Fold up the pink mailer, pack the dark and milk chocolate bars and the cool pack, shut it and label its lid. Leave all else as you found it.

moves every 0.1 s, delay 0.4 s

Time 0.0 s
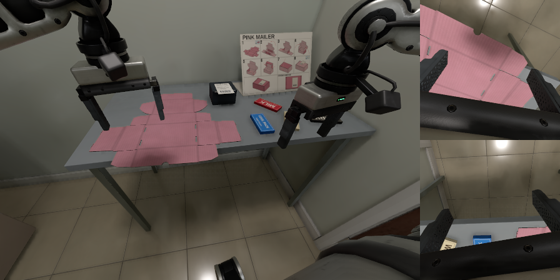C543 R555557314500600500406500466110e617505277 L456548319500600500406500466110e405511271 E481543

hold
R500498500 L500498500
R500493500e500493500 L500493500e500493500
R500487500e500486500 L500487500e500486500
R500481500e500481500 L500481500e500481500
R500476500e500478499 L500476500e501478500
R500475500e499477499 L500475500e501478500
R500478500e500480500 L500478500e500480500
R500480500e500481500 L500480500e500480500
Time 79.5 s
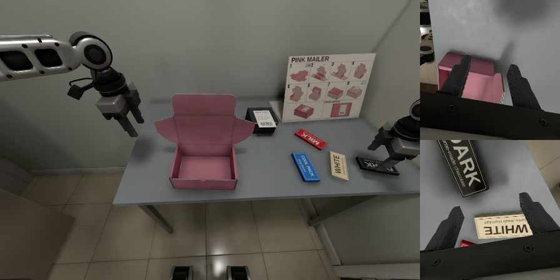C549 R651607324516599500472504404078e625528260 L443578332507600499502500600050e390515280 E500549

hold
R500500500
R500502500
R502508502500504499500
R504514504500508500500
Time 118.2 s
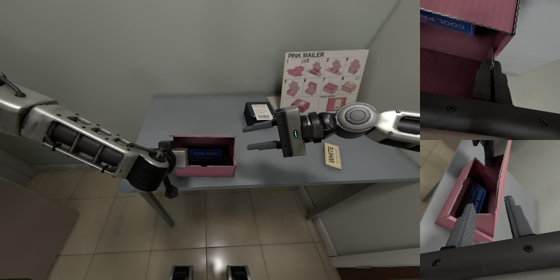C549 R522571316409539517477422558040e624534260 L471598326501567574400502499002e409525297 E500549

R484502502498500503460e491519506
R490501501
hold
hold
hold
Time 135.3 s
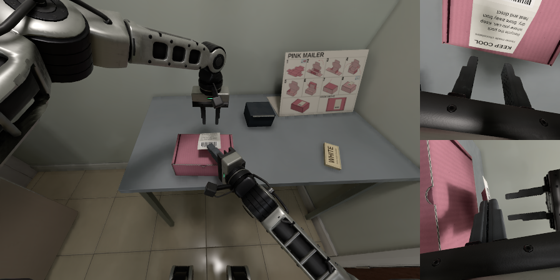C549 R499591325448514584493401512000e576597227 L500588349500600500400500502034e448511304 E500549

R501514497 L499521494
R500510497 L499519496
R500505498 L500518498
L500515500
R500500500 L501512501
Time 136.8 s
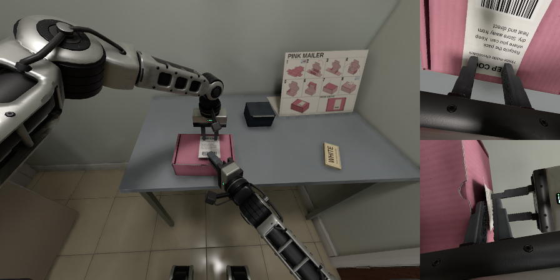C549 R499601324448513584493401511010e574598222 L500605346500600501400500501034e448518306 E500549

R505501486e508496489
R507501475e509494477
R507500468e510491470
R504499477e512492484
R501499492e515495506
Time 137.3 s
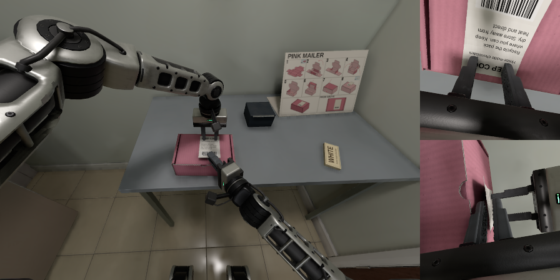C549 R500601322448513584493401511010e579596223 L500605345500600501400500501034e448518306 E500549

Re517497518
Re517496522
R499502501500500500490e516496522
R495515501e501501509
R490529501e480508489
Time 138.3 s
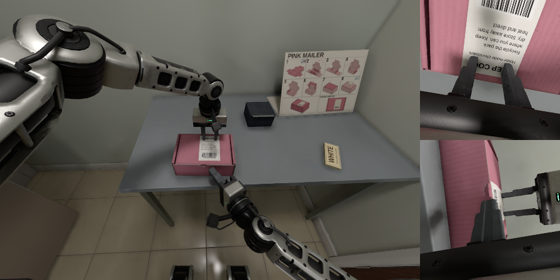C549 R499608312448514584493401511000e583594220 L500604345500600501400500501034e448518306 E500549

L500508471
L500507471
L500507471
L500507471
L499507472
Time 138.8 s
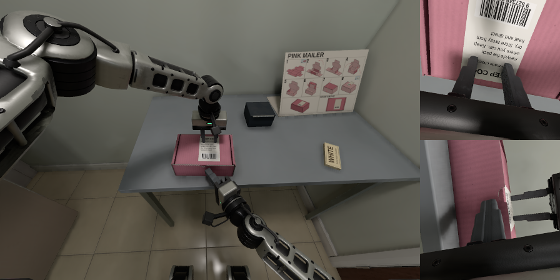C549 R497611314448514584493401512000e579595219 L499605340500600503400500501034e444516305 E500549

L499507472
L499507472
L500506478e499497499
L500506487
hold
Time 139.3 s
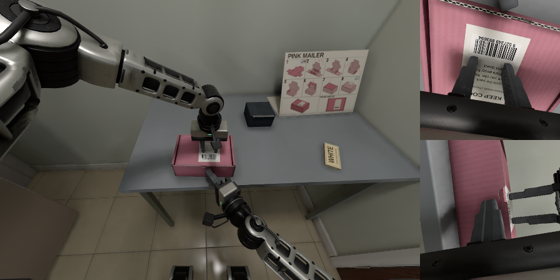C549 R497611313448514584493401512000e580595219 L499605329500600503400500501034e442512305 E500549

hold
R513493494e508494488 L499495495
R526485486500500500530e516487474 L499483495
R533480483e521483472 L497468500
R534477486e523482476 L492462500
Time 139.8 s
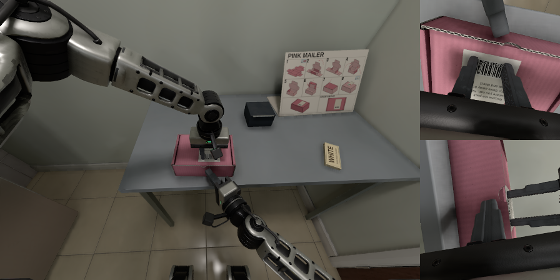C549 R498610314448514584493401512000e580595220 L499605323500600502400500501034e442510304 E500549

R534476488e524480479 L479467501
R533475489e526476482 L467475502
R533475489500501500500e527473485 L460481503
R531477490e523473484 L459484503
R519486494 L459486502
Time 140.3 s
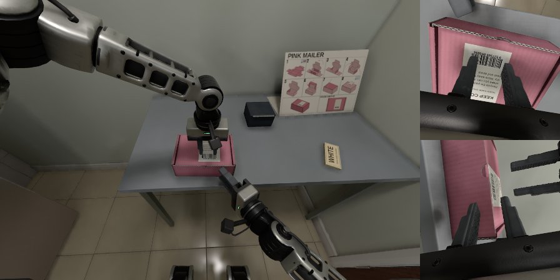C549 R512601307448514584493401512030e592586207 L496592322500600500400500501034e434502301 E500549

L458485502
L458485503
R500501501 L461486503e471495481
L476492502
hold
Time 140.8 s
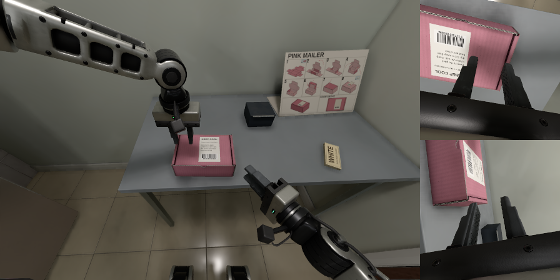C549 R526591302448514584493401512030e602576201 L475582323500600500400500501034e414497293 E500549

L500500500
hold
R500500499
hold
hold
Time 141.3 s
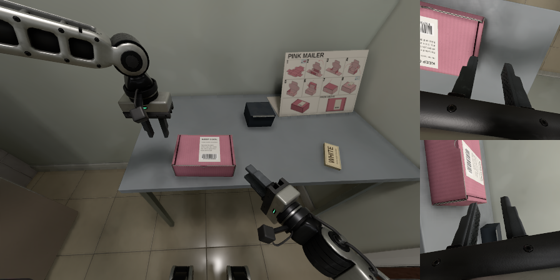C549 R527591302449514585493401512030e601576201 L462578324500600500400500501034e406496287 E500549

hold
hold
hold
hold
hold
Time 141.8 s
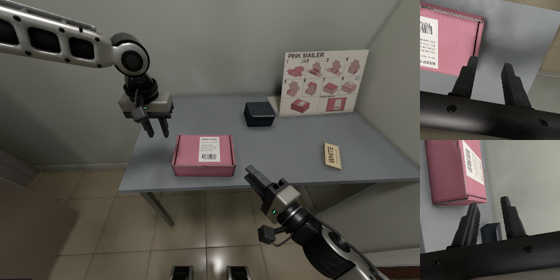C549 R527591302449514585493401512030e601576201 L462577324500600500400500501034e406496287 E500549

hold
hold
hold
hold
hold
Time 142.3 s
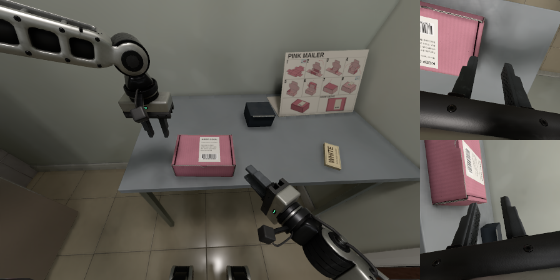C549 R527591302449514585493401512030e601576201 L462577324500600500400500501034e406496287 E500549

done
